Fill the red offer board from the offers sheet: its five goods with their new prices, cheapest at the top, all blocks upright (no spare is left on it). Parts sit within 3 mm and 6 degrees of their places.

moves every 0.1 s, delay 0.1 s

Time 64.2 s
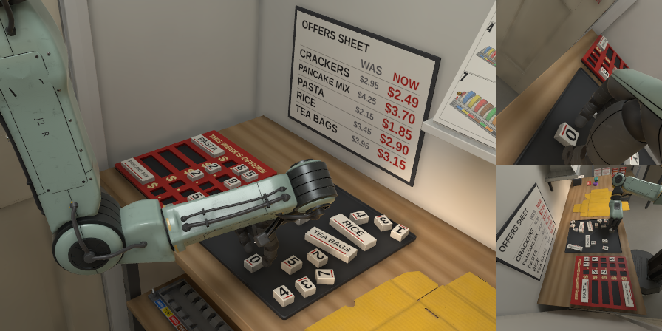C532 R509682456509599511435498576017t519530649i520582650m508552589r487548579e445633409

R495512509
R496514506
R499514502t500501500i500497500
R500509500t500505500i501493500
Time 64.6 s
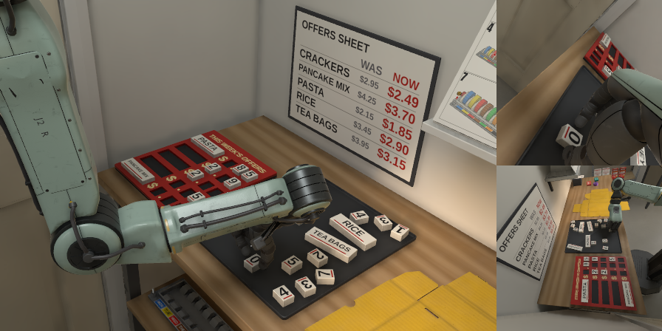C532 R507687459509599510434498576017t519530649i520582650m508552589r487548579e444633409

R500503499
Rt500504500i501494500
R500499500t501500500i500497499
R500495500t500501500i500497499m500500499r500500499
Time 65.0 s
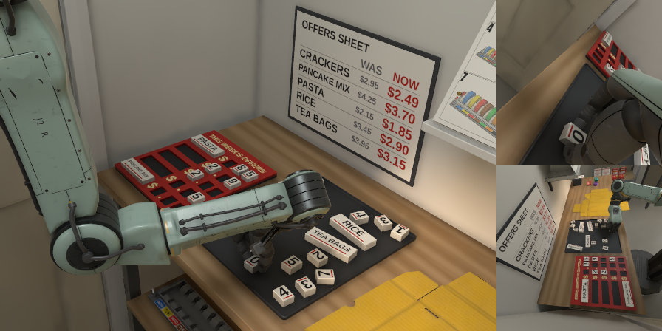C532 R507688459509599510435498576011t519534649i521576651m508552589r487548579e443633409

R500492500m500500498r500500498
R500487500m500500497
R500484501t500502499r500500498
R498487506
